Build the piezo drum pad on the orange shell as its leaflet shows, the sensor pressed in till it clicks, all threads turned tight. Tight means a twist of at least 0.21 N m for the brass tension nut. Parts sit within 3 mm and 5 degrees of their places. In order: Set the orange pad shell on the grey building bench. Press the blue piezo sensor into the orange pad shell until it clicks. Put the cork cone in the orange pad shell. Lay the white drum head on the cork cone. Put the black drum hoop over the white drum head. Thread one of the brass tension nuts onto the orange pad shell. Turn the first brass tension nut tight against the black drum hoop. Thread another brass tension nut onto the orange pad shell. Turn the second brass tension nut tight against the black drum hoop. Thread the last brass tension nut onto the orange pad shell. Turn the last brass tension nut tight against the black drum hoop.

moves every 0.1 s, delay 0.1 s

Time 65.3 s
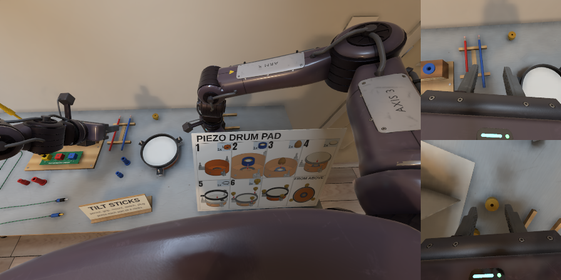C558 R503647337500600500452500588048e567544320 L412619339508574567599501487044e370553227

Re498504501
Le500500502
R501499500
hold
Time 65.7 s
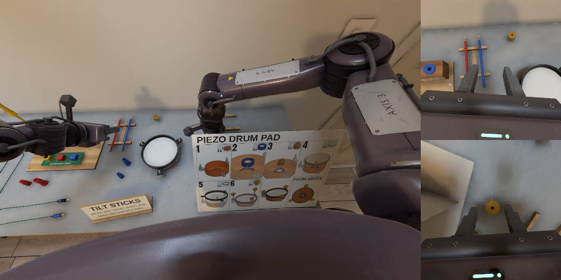C558 R503649337500600500452500588048e567546320 L412620339508574567599501487044e370553227

hold
hold
R500500499
hold
hold
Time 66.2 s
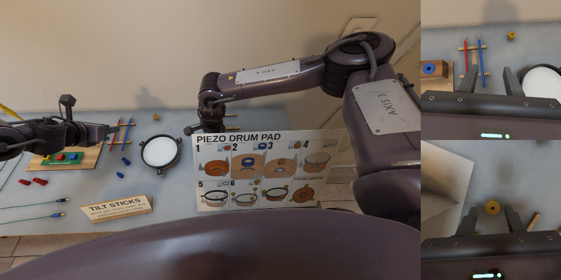C558 R503648337500600500452500588048e567546320 L412619339508574567599501487044e370554227

hold
R501500499
R500502500
R500504501
R501505501
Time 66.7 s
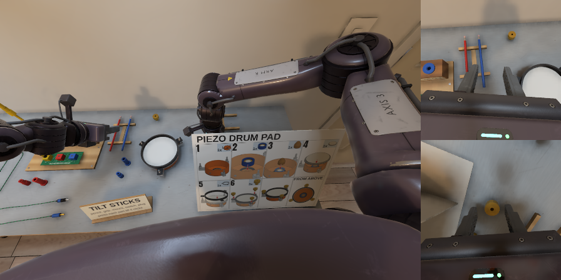C558 R502650337500600500452500588048e566547320 L412619339508574567599501487044e370554227

R501505500
R501505500
R501505500
R501505499
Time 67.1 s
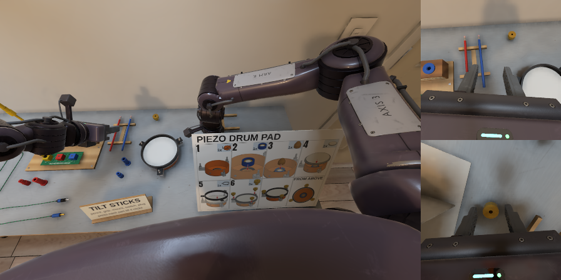C558 R502652338500600500452500588048e566548320 L412619339508574567599501487044e370554227

R502503499
R502501499
hold
R501500499501501500472
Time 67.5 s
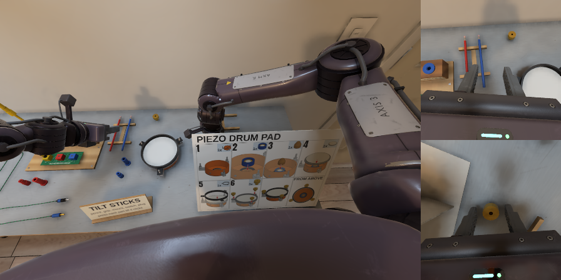C558 R503653337500600500452500588048e566549320 L412619339508574567599501487044e370554227

hold
R501499499500500500500
hold
hold
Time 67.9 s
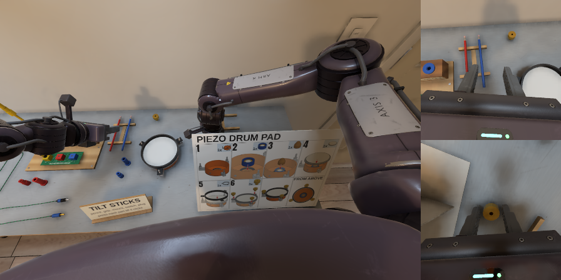C558 R503653337500600500453500588031e566549320 L412619339508574567599501487044e370554227

hold
hold
R501499499500500500493
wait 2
R500488499 L506501496500498500480
R499476499500499500500 L512504493499496500500
R492466500500496500500 L518507491499494500500
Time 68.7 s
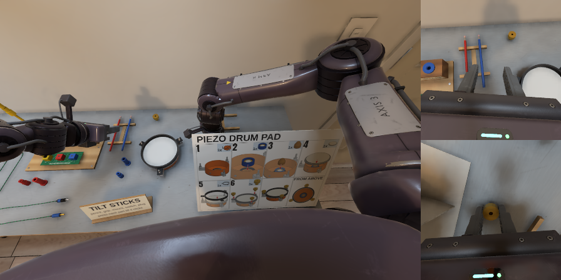C558 R502650337500600500453500588026e566546320 L413620338507574567599501489044e370554227

R482463501500493500500 L522509489498492500500
R471469503500489500500 L525511487498491500500
R462477505500486500500 L526512486498491500500
R457482505500485500500 L526513486498490500500
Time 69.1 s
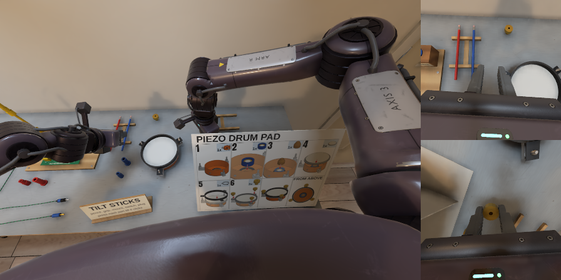C558 R492636339500600500441500581026e556539320 L423625333499576565600500501024e371561235

R457484505500485500500e452484493 L525514487498491500500
R461489504500485500500e454484490 L521516489498493500500e508519524
R467494504500487501500e460493490 L516516492498495500500
R480504502500492501500e474504494 L509514495499497500500
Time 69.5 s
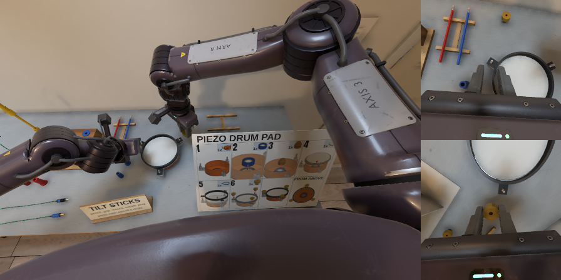C558 R475630341501600500426501567026e541534317 L432631328492578563599500512024e374567242

R492511501501496500500 L504512497
R499509500501499500504 L501506499
hold
R501499499
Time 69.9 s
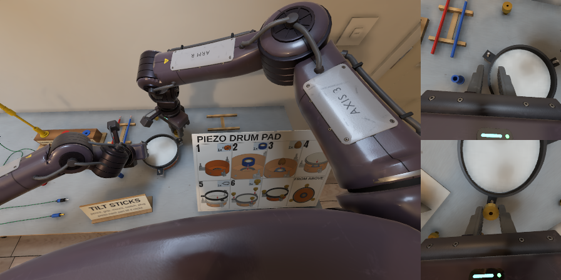C558 R469634342501600500421500561026e534536316 L434636327490578562599500515024e375570244

hold
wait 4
R502499499
L503498500
R502499499
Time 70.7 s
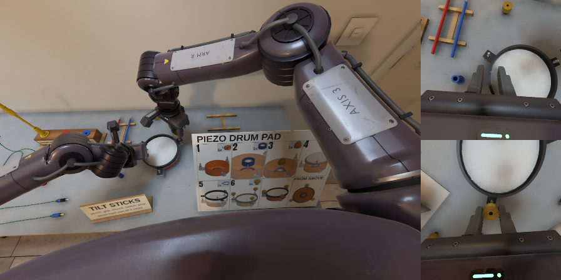C558 R469634342501600500421500561026e534536316 L434636327491578562599500515024e375570244

hold
hold
hold
R501500499 L501500499
R501502499 L501502499
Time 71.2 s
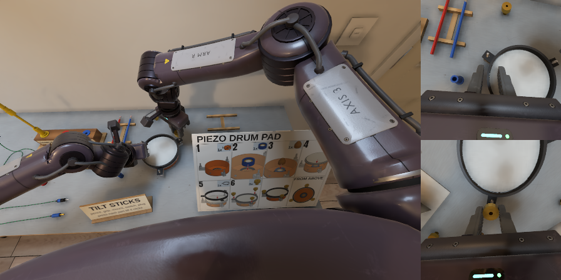C558 R469634342501600500421500561026e534536316 L434635328491578562599500515024e375570244

R501504500 L501504499
R501504500499500501500 L501504499
R501504500 L501504499500499500500
R501504500 L501504499
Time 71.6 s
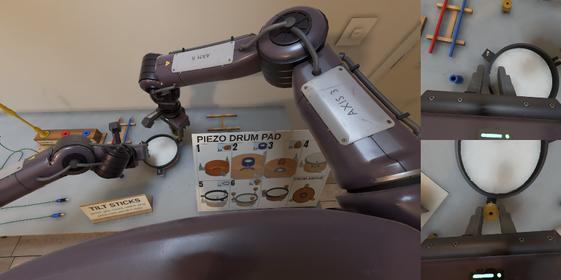C558 R469635342500600499421500561026e534537316 L434638328490578561599500515024e375571244

R501504499 L501504500
R501504499 L500504500
R501504499 L500504499
R502504499 L501504499
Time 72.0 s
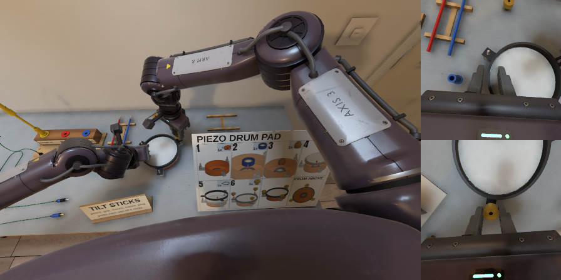C558 R469638342500600499421500561026e533538316 L434640328490578561599500516024e375571244

R502504499 L501504499
R501504499 L501503499
R501504499 L501502499
R501504499
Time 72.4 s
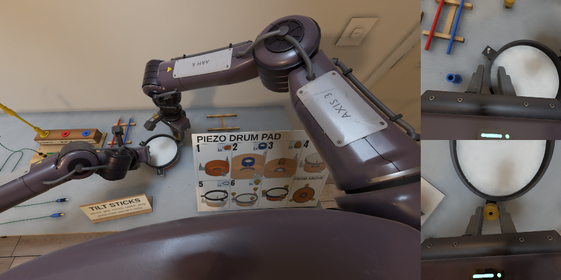C558 R469640342500600499421500561026e533540316 L434642328490578561599500516024e375572243

R501503499
hold
hold
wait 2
R502501499500511500500 L501500501
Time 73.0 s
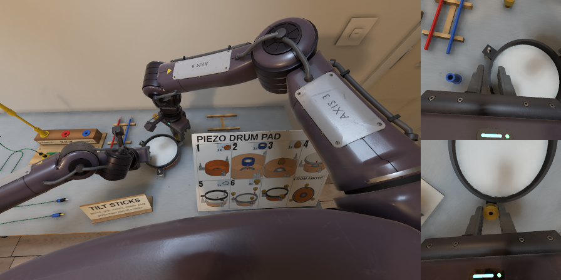C558 R469641343500600499421500561026e532540316 L434642328490578561599500516024e375572243

R501501499500524500500 L501501501500500500476
R501501499500536500500
R501501499500546500500 L501500500
R501501499500551500500
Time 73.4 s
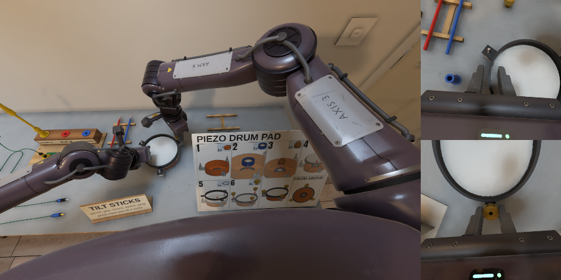C558 R469641343500600499453500588026e533544317 L434642328490578561599500516024e375572244

R502501499500552500500e502510502
R502501499500551500500e500506500 L501499499
R501501498500551500500e498504499
R501501498500551500500e497500499
